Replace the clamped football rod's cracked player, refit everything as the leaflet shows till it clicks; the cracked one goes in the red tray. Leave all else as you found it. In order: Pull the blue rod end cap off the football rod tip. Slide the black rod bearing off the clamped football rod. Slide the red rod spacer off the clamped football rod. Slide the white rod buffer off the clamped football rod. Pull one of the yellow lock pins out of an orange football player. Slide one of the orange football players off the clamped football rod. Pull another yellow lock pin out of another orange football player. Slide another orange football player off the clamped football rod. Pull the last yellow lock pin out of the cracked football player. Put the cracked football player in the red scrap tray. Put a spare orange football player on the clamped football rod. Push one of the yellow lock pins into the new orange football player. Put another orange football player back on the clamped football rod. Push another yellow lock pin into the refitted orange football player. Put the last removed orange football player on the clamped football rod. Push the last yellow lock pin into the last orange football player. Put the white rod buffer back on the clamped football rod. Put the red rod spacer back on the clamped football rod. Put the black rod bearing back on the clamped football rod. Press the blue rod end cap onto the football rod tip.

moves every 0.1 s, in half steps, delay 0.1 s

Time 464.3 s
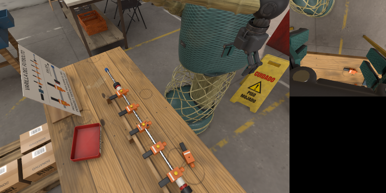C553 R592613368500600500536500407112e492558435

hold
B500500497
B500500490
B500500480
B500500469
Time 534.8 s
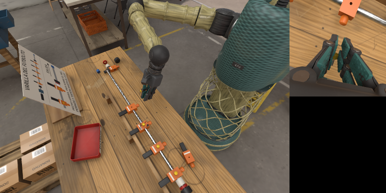C553 R497663366479596483441501581011e483604493

R502550504522512471500e492518467
R505544504519510474500e493516472
R503540502516508479500
R502546501510504487500
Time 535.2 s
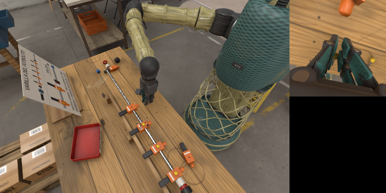C553 R497673367497600498448500585011e481608487

R502552501504502495500
R502542501
R502526501
R501512498500500500500
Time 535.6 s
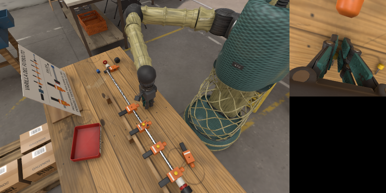C553 R498682367500600500449500586011e481611485

R501504498500500500518
hold
hold
hold
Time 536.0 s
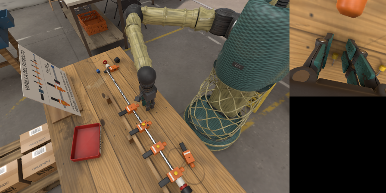C553 R498683367500600500449500586029e481611485

hold
hold
R500488500
R500474500
R500448500e502482504
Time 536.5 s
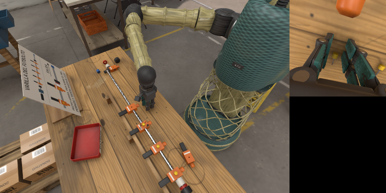C553 R497680367500600500449500586029e481610485

R501426498e502480504
R501410498
R498408496501500498521
R485424486
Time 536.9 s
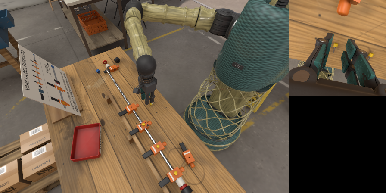C553 R497662367500600500449500586030e482603486

R470448473
R454472461502500501500
R449490454e496500459
R459498464
